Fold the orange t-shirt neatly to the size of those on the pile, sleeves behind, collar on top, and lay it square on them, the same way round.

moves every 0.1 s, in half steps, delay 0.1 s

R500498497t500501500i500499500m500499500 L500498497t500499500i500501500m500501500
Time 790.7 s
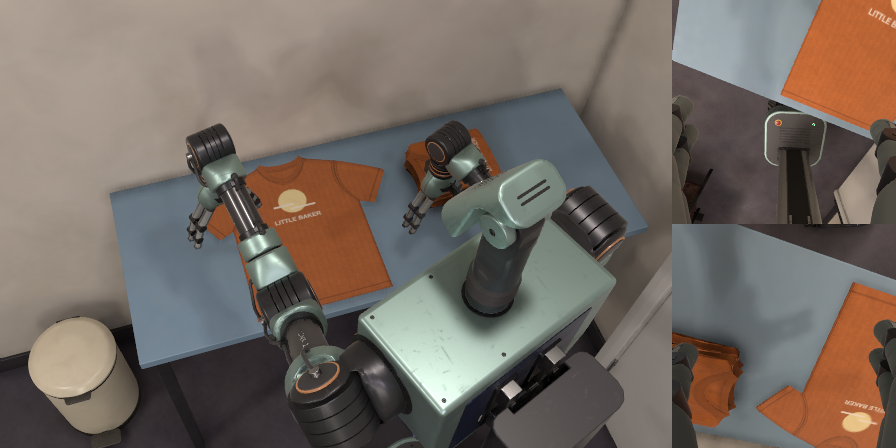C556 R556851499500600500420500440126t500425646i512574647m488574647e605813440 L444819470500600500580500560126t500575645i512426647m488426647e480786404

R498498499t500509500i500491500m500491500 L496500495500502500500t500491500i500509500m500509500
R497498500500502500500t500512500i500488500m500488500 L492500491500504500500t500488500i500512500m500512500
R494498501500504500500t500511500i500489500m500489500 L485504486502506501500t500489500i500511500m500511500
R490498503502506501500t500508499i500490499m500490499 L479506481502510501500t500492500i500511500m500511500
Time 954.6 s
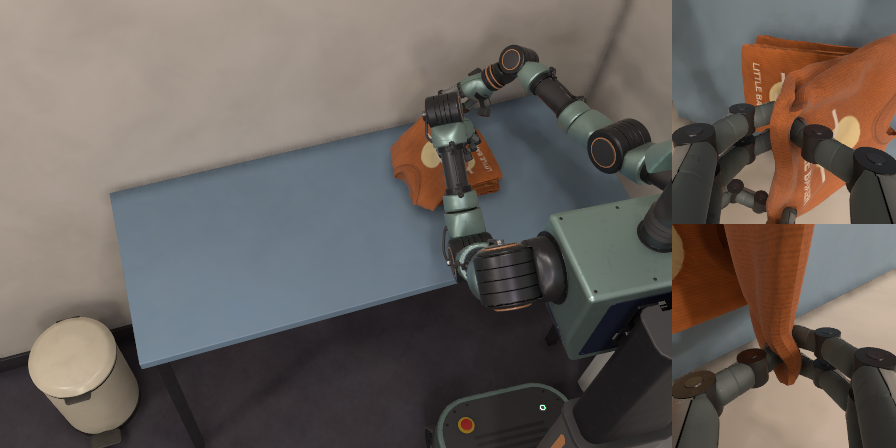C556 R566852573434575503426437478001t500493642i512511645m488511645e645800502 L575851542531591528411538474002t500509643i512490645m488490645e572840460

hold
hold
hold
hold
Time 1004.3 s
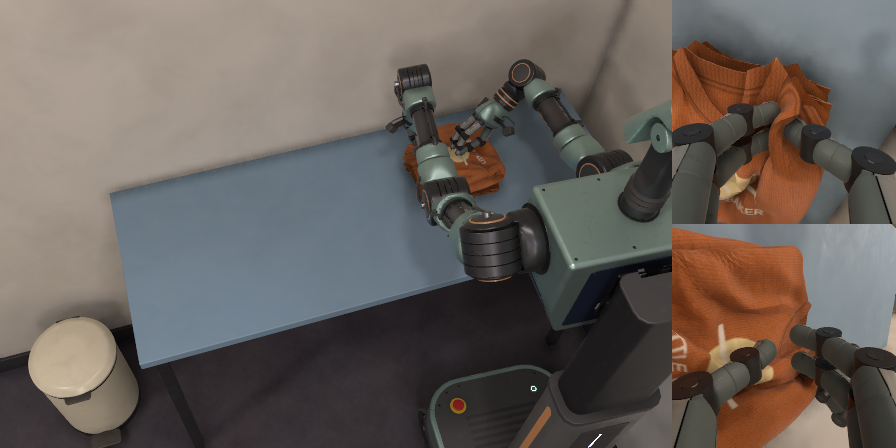C556 R578867557438570465435429473010t500486646i512512647m488513647e647826504 L553876565512599499455506589002t500507642i512490645m488488645e559828488

R494484531523500510500 L504498488
R491492534524500511500 L504498485
R488494539525500510500 L504498485
R487496540525500510500 L504498485
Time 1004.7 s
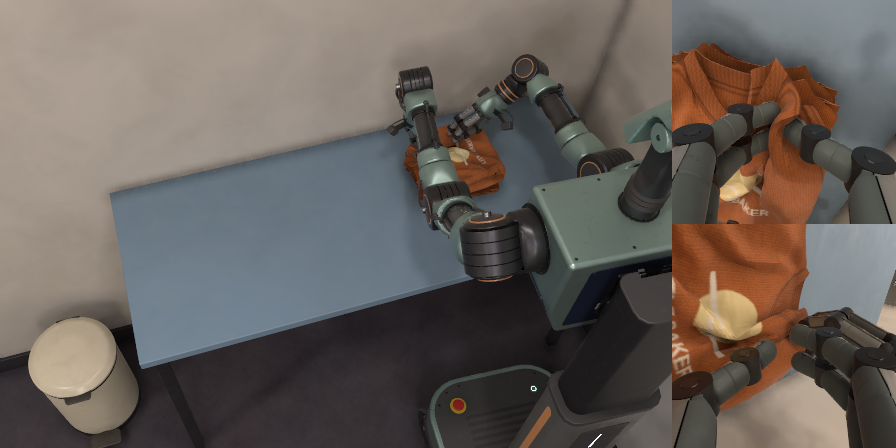C556 R576864565433570476440430462010t500486646i512512647m488513647e648826505 L553876563512599499455506589002t500507642i512490645m488488645e560830486

R485498539527498508500 L505500486
R486504535525498507500 L505500486
R484506531522498507500 L504498488
R486510525518500506500 L503498490
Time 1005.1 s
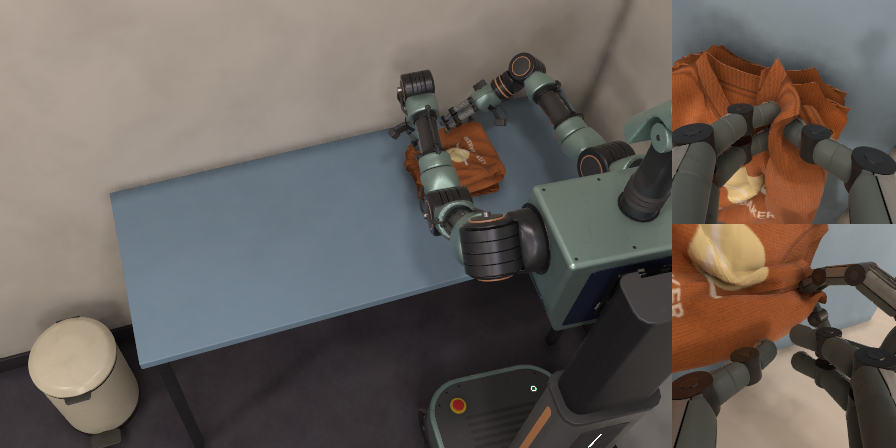C556 R572865574429569487445434448010t500486646i512512647m488513647e647823508 L554876561512599499455506589002t500507642i512490645m488488645e561832484

R487510520516500505500 L502498491
R489508514513500503500 L502498494
R492506507 L502498494
R498502503504500501500
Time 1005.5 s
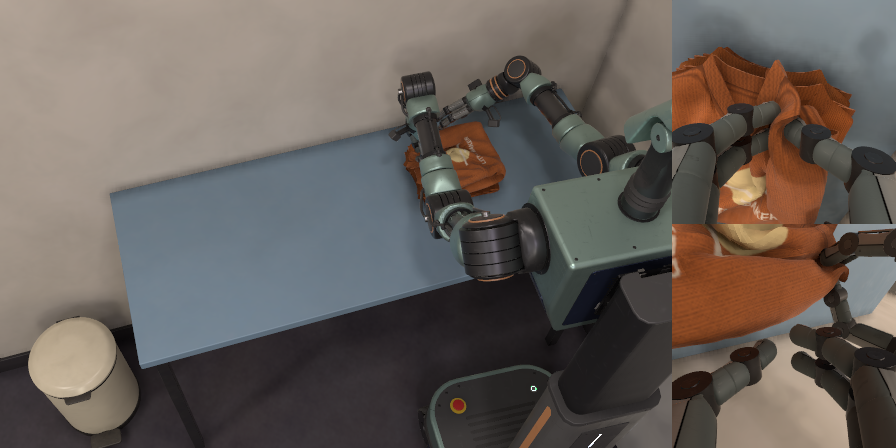C556 R569867578427568494448438442010t500486646i512512647m488513647e647820509 L554876560512599499455506589002t500507642i512490645m488488645e561833483

R501498498502500501500
hold
hold
L500498503
L498498509
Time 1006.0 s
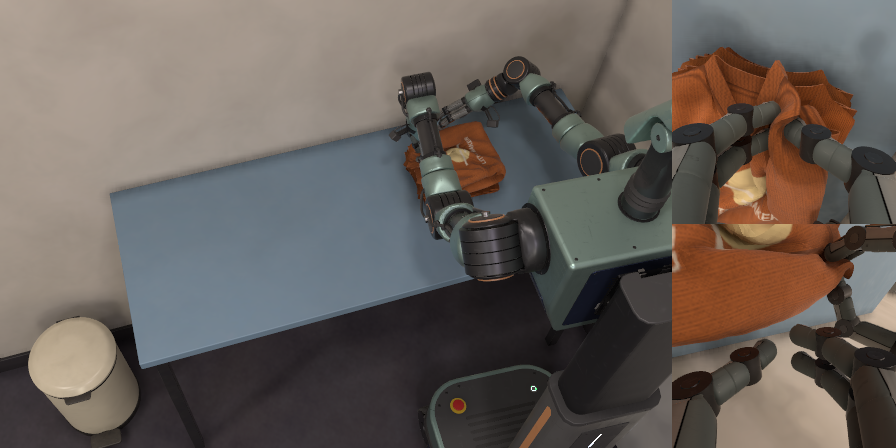C556 R569867579426567495448438441010t500486646i512512647m488513647e647820510 L554876559512599499455506589002t500507642i512490645m488488645e561833483

L496498515
L494498521
L493502525
L492504529
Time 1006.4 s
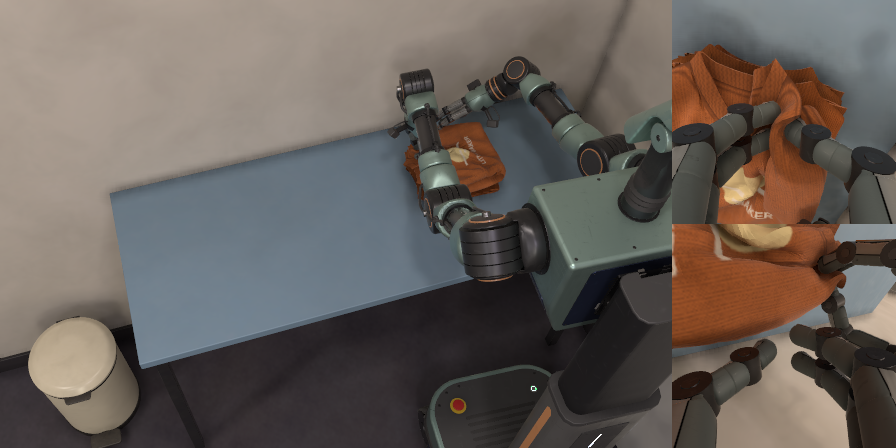C556 R569867579426567495448438441010t500486646i512512647m488513647e647820510 L554876563512599499455506589002t500507642i512490645m488488645e560830485

L494506528
L493508525
L494508518
L496506512
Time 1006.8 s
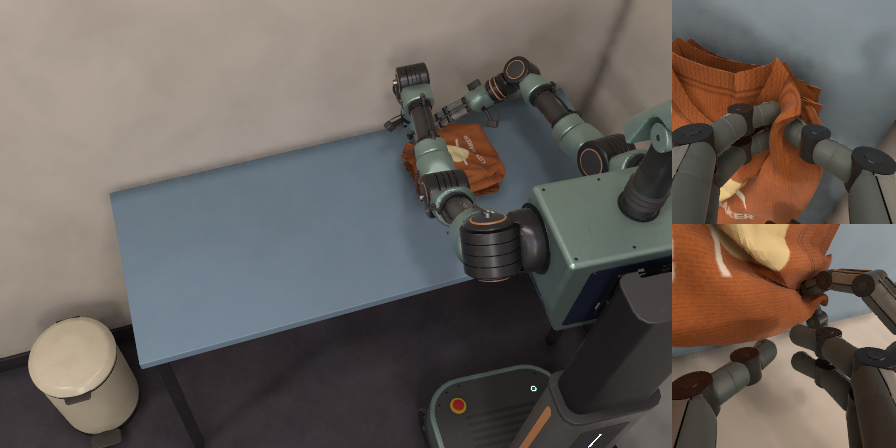C556 R569867579426567495448438441010t500486646i512512647m488513647e647820510 L552878569512599499455507589002t500507642i512490645m488488645e558824491

L498504506
L499502504t500486493i500513495m500514494
L500502503t500490495i500509496m500511496
L500500503t500492497i500508497m500509497
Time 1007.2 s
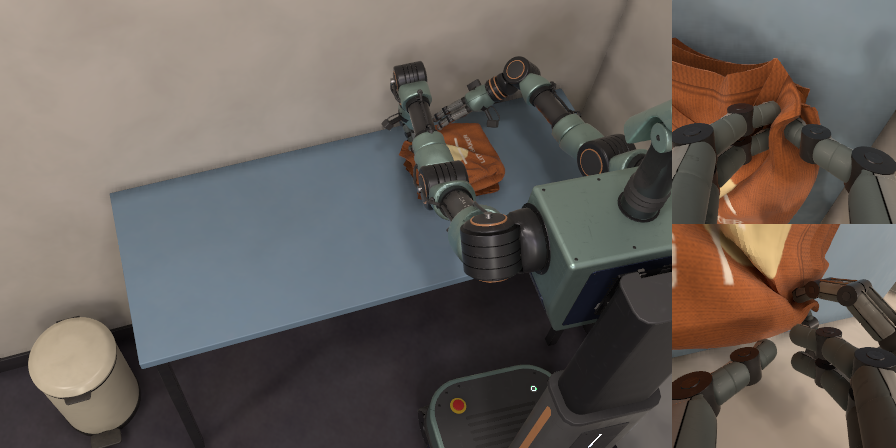C556 R569867578426567495448438441010t500486646i512512647m488513647e647820510 L551879571512599499455506589002t500508642i512490645m488488645e557820493

L500498503t500496498i500505498m500506498
L499498504t500504501i500498500m500499500
L499498504t500511503i500492502m500495501
L498498503m500495501
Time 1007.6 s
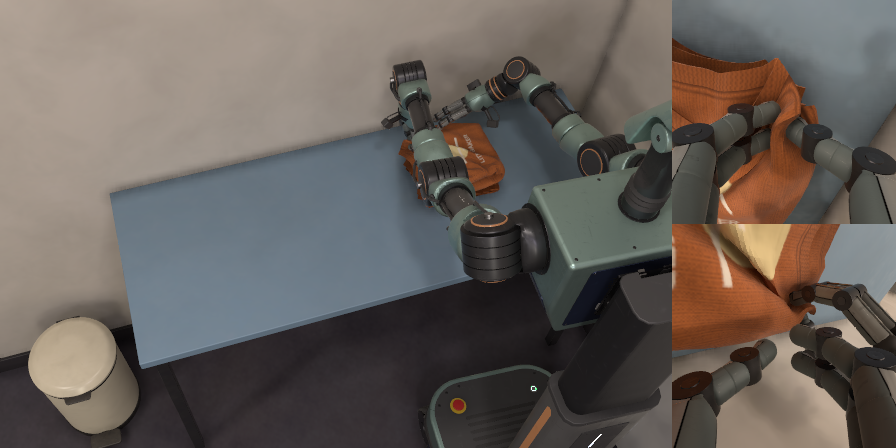C556 R569867578426567494448438441010t500486646i512512647m488513647e647820510 L551880573512599499455506589004t500509643i512489645m488487646e557818494

L499498504t500512502i500491501m500492501
L500498503t500506500i500495500
L502498501t500506500i500494500m500491500
L500498500t500503500
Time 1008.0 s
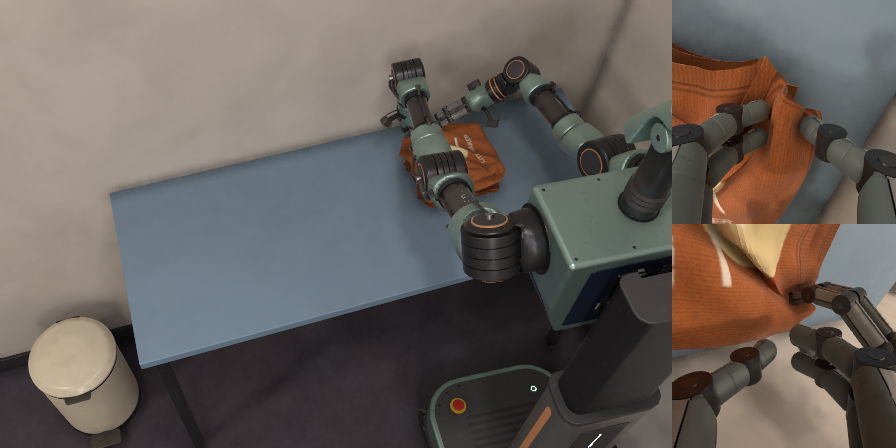C556 R569867579426567495448438441010t500486646i512512647m488513647e647820510 L550880574512599499455506589025t500522646i512480647m488479647e556815496

L500496500t500505500i500494500m500491500
L500496500m500492500
L500492500t500504500i500496500m500493500
L501488498t500503500i500497500m500495500
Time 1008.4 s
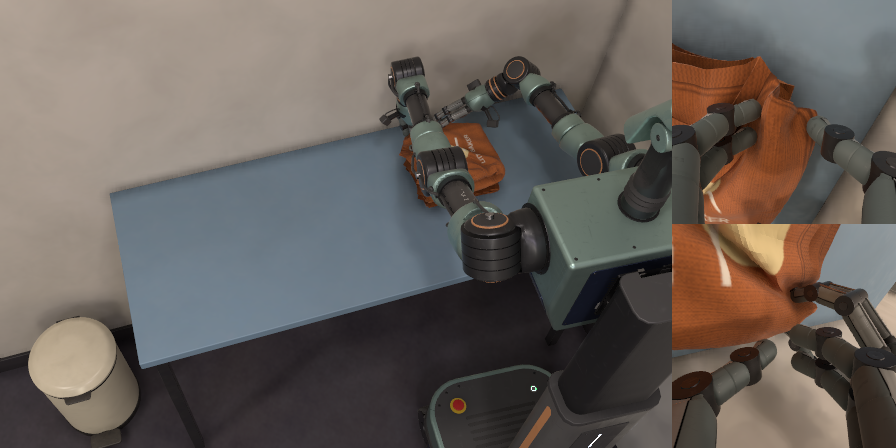C556 R569867579426567495448438441010t500486646i512512647m488513647e647820510 L550880575512599499455506589037t500527646i512475647m488471647e556813497

L501482496m500499500
L502478491m500503500
L501476486m500504500
L500478480m500504500
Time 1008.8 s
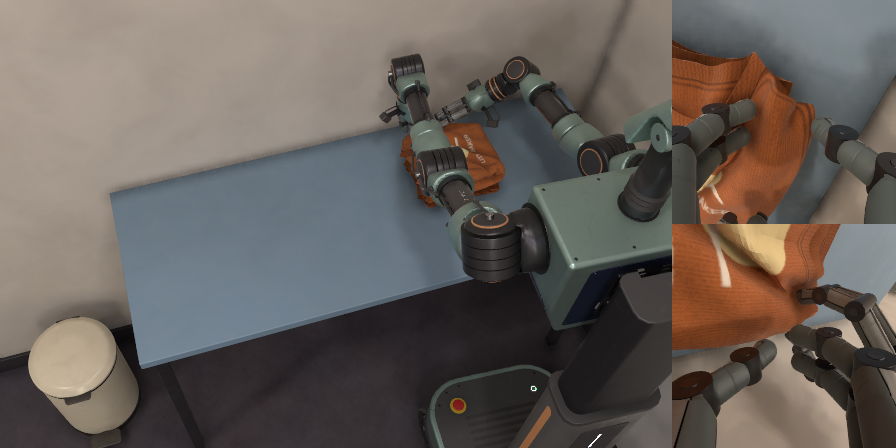C556 R569867579426567494448438441010t500486646i512512647m488513647e647820510 L549877575512599499455506589042t500529646i512472647m488468646e556814496

L498482476
L498486470
L498492470
L500498474
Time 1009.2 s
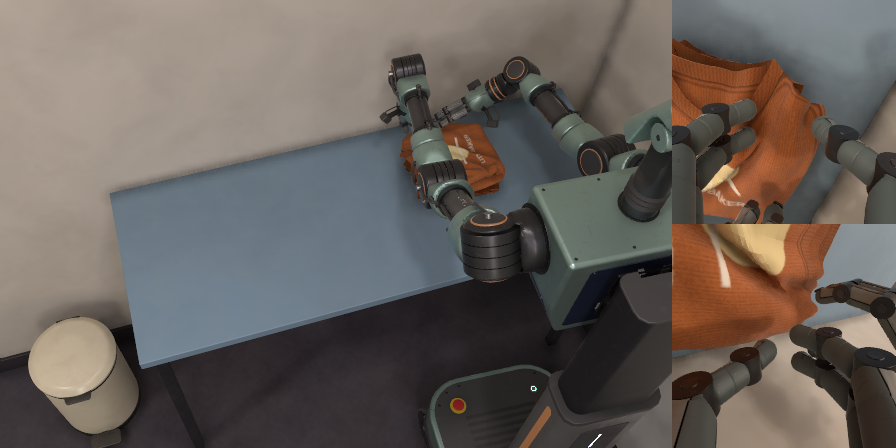C556 R569867578426567494448438441010t500486646i512512647m488513647e647820510 L549873571512599499455506589041t500529646i512472647m488471646e556821492

L501500486
hold
hold
L501502496t500499500i500501500
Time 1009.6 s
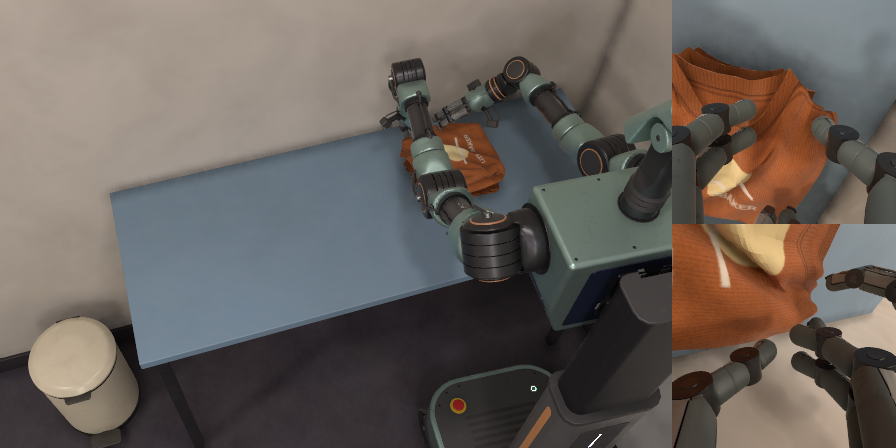C556 R569867578426567494448438441010t500486646i512512647m488513647e647820510 L549873568512599499455506589041t500529646i512472647m488471646e557824490

L499506494
L496510495502500501500t500496499i500503499m500503499
L496514495t500497500i500503500m500503500
L496518495500500503500t500495499i500504499
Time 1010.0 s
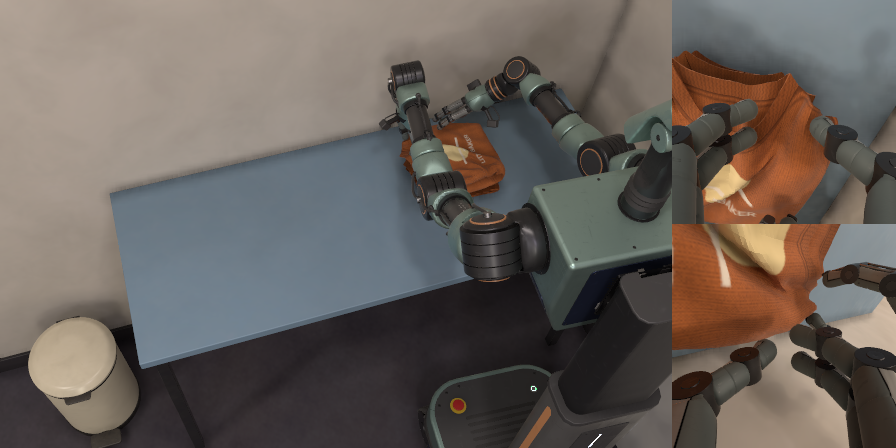C556 R569867579426567495448438441010t500486646i512512647m488513647e647820510 L548875567512599500455506589037t500527645i512473646m488473646e557825489

L496518495t500490497i500508498m500507498
L499516494502500501500t500499500i500501500m500501500
L498514493502500501500t500494499i500505499m500505499
L496512495t500490497i500508498m500508498
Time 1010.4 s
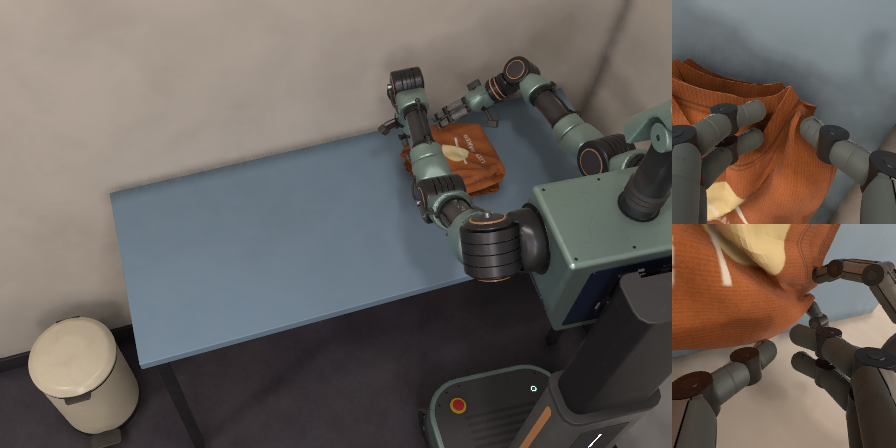C556 R569867579426567494448438441010t500486646i512512647m488513647e647820510 L548879566511599500455505589027t500521644i512478645m488477646e557826488

L498508496502500501500i500508498m500509498
L500504497t500495499i500505500m500505500
Lt500500501i500501501
L501500498t500503502i500498501m500499501
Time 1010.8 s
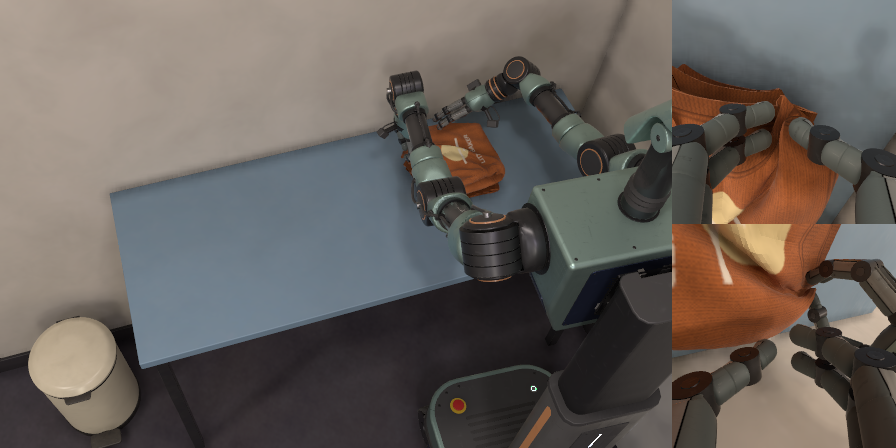C556 R569867578426567495448438441010t500486646i512512647m488513647e647820510 L547881566510599501455504589011t500513642i512485644m488483645e557827487

Lt500507503i500496502m500497502
Lt500508503i500495502
L501500498497500500500t500504503i500498502m500499502
L501502496t500496499i500501500m500502500
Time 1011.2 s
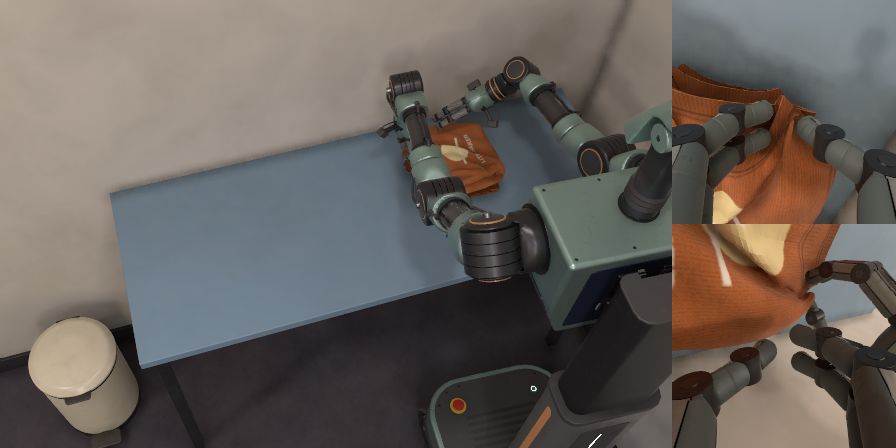C556 R569867578426567494448438441010t500486646i512512647m488513647e647820510 L547881566510600501455504589019t500519645i512484645m488482646e556827488

Lt500487496i500507498m500508498
Lt500479491i500514495m500514495
L501502498498500499500t500480490i500515494m500516494
L501500498t500485493i500513495m500514495
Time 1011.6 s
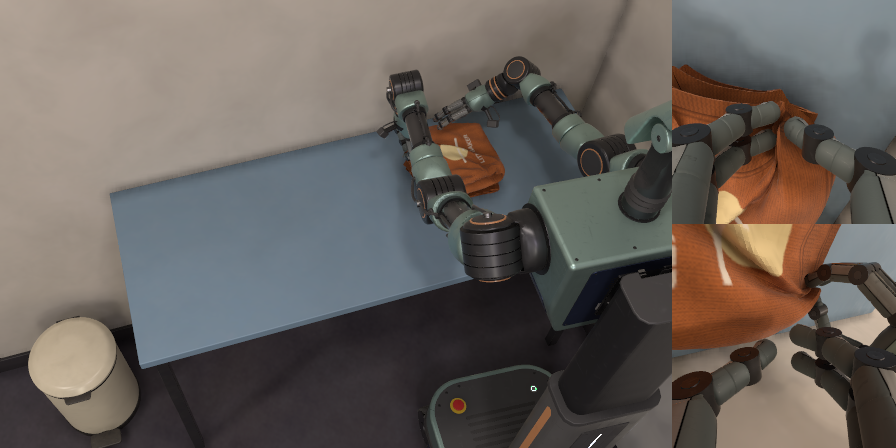C556 R569867578426567495448438441010t500486646i512512647m488513647e647820510 L547881566510599499455505589000t500506641i512491643m488489644e556827488

L501498498498500499500i500511496
Lm500514495
L501498498497500500500t500489495i500506498m500515494
L501498498496500499500i500506498m500516494
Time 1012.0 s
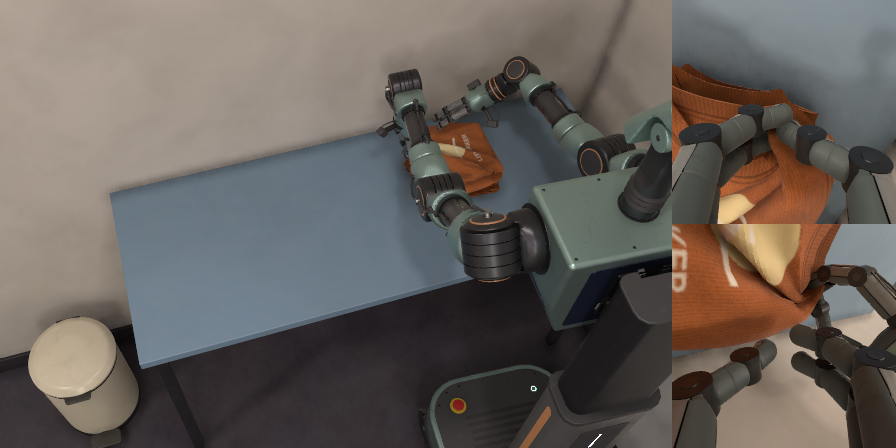C556 R569867579426567495448438441010t500486646i512512647m488513647e647820510 L547881566511599498455507589000t500503640i512498642m488489645e556826489

Lt500488494i500507497
L500498497497500498500m500517493
Lt500487494i500508497
hold
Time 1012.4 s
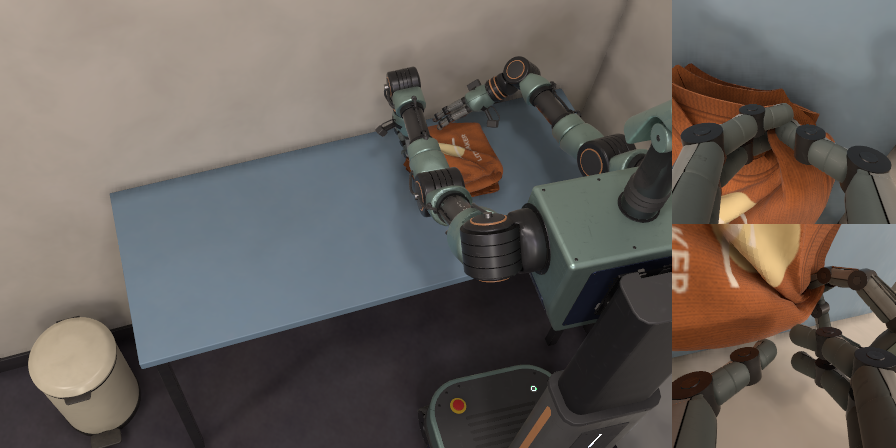C556 R569867578426567495448438441010t500486646i512512647m488513647e647820510 L547881566513599495456510589000t500503641i512498642m488489645e555823490

L502498497t500487493
Lt500487492i500509495m500519492
Lt500486492
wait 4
L501496496
L502494494
L503490492
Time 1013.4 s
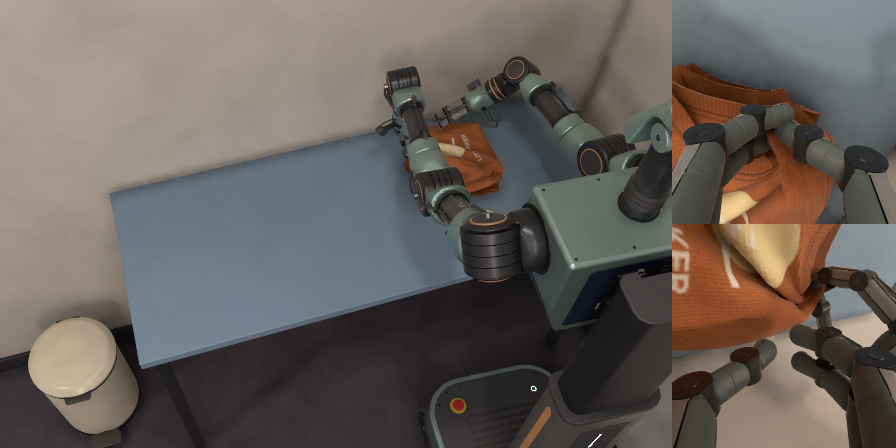C556 R569867579426567494448438441010t500486646i512512647m488513647e647820510 L547881566513599495456510589000t500502641i512499643m488489646e555823490

L503488490
L504488485
L503490480
L504492478
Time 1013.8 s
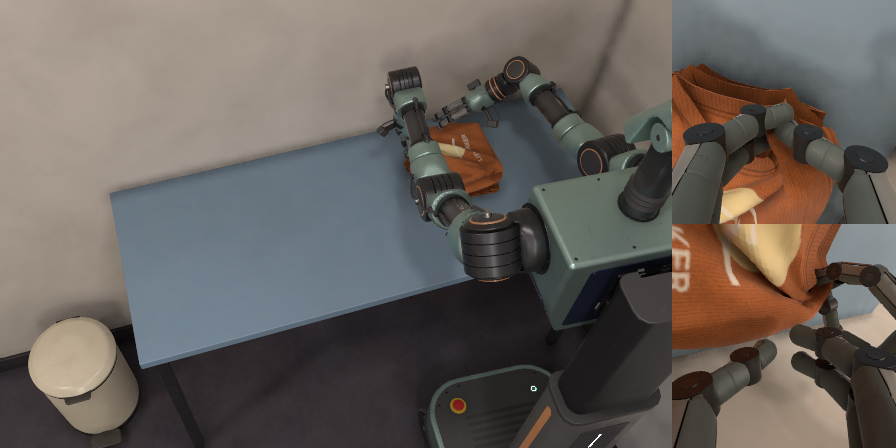C556 R569867579426567494448438441010t500486646i512512647m488513647e647820510 L548879564513599495456510589000t500502641i512499643m488489646e556826489

L507492475
L507494475
L506496476
L503498480
